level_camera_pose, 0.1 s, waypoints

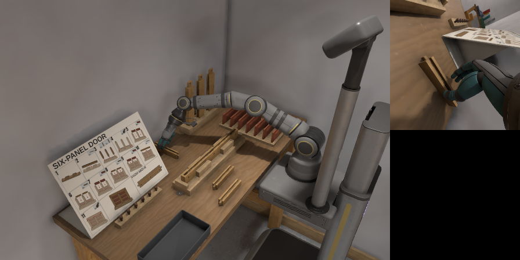R -141 934 1249, -25 95 18, -55 1 -84, 34, tips 13 16 105, 18 63 105, 3 62 105. Base. Camera 979, 0 56 83, 100 0 0
R465733562475595518445501416034t500500500i500500500m500500500 B500500500

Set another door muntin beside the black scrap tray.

R465739563475595518446501416034
